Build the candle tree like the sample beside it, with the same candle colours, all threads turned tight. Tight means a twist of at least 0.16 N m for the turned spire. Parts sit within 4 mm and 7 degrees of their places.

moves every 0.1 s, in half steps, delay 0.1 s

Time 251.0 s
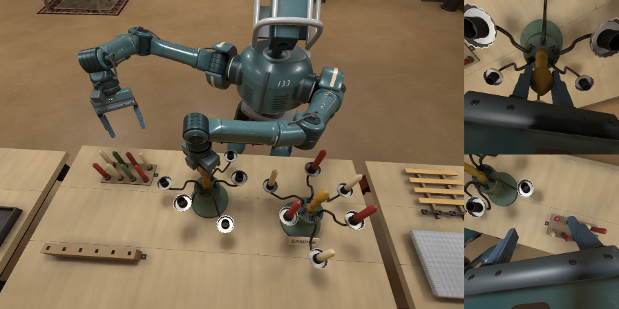C556 R417637363517591461408500460085e413612455 L479654336500600500571500430031e552614346

hold
L500502500500504500504
R497500499500500500460 L500502500500502500519
R484506498505502502460
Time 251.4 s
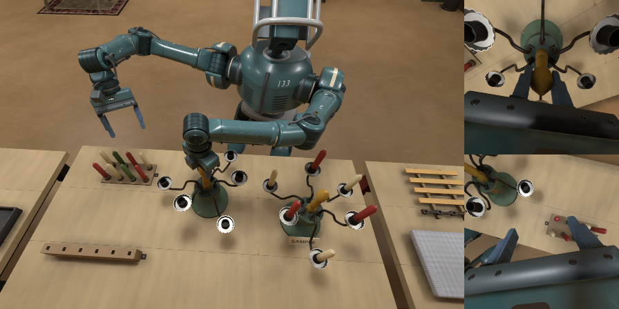C556 R417637363517591461408500460085e413612455 L479655336500600500569500428035e552614346

R467516498510506504460 L499498498
R447542495518510508468 L499480498
R427570495525512509500 L498460501
R420586493527514509500 L499438503
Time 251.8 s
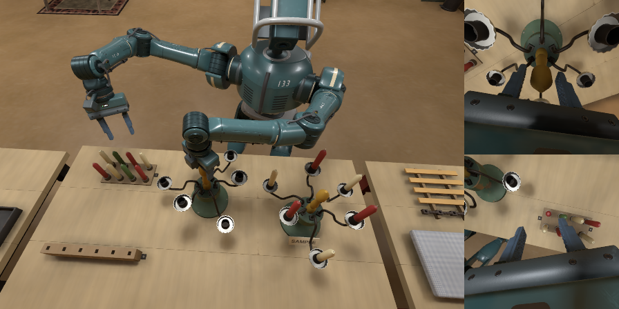C556 R408643362511595470406500465051e413611452 L479652336500600500569500428050e551614346

R420592493527514509500 L502428499500496500535
R424592494525514509500e507504441 L519442494504474499500
R429588494523512508500 L535466490505450496500
R439578494520510507500 L545480484507434495500e535478486
